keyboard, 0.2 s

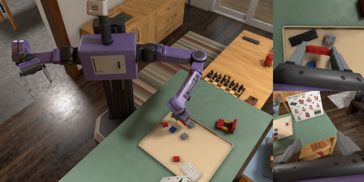R -509 835 815, 48 48 -73, -81 -7 -58, 94. L 219 1182 833, 29 93 23, 61 0 -79, 63. Camera 2033, -4 74 67, 100 5 0

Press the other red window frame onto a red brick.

L> d28 r7 s1 e8 x15
